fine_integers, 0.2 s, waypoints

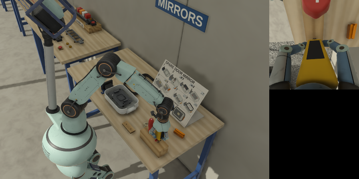R 285 -409 139, 2 3 -100, 82 -57 0, 37, tips 0 -27 146, 29 14 146, -13 16 144. Base. Camera -384 -990 1241, 48 59 -65, 79 -61 2
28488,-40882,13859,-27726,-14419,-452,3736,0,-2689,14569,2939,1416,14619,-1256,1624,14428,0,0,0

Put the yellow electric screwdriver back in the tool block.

28481,-40903,13988,-27664,-14397,-499,2401,0,-2241,14369,2244,968,14420,-807,1325,14179,-11,-39,0
